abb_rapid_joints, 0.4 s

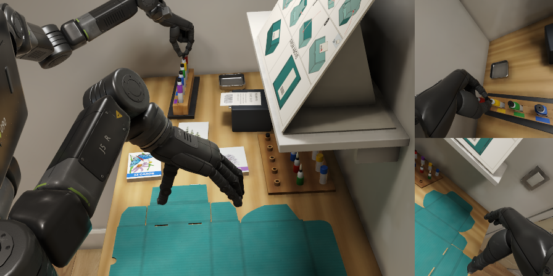R joints 89 60 -78 133 61 -87 72, 407 -199 262, 0 0 -100, 100 0 0, 96, tips 15 -12 123, 21 106 124, 4 106 125, -13 107 122, -28 104 102. L joints 9 59 21 77 49 -70 4, 421 669 138, 0 0 -100, -90 -45 0, 1, tips 16 -36 124, 16 -58 125, 7 -45 65, -10 -42 57, -21 -41 52. Torso joints 314. Base. Camera 384 -882 807, 5 84 -54, 99 -9 -5
T_ROB_R: MoveAbsJ [89.4,60.0,-78.1,133.3,60.7,-86.7,72.2], vmax, fine, tool0;
T_ROB_R: g_MoveTo 96.0;
T_ROB_R: Set_thumb [14.9,-12.1,123.1];
T_ROB_R: Set_index [21.1,105.7,124.2];
T_ROB_R: Set_middle [3.9,106.3,125.3];
T_ROB_R: Set_ring [-12.5,106.7,121.6];
T_ROB_R: Set_little [-28.1,104.4,102.2];
T_ROB_L: MoveAbsJ [8.7,59.0,21.0,77.4,49.3,-70.5,3.9], vmax, fine, tool0;
T_ROB_L: g_MoveTo 0.6;
T_ROB_L: Set_thumb [15.8,-35.5,124.0];
T_ROB_L: Set_index [16.0,-57.8,125.0];
T_ROB_L: Set_middle [6.9,-44.5,64.7];
T_ROB_L: Set_ring [-10.1,-42.3,57.1];
T_ROB_L: Set_little [-21.5,-41.3,52.3];
Set_torso [314.0];
Set_base [0.0,0.0,0.0];

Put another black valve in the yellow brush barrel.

T_ROB_L: MoveAbsJ [8.2,58.2,21.0,76.9,49.0,-69.3,3.5], vmax, fine, tool0;
T_ROB_L: g_MoveTo 0.4;
T_ROB_L: Set_thumb [16.1,-41.7,122.1];
T_ROB_L: Set_index [16.8,-52.1,123.2];
T_ROB_L: Set_middle [6.9,-44.6,64.6];
T_ROB_L: Set_ring [-10.4,-41.7,57.6];
T_ROB_L: Set_little [-20.7,-40.8,52.4];
Set_base [-0.1,-0.1,0.0];
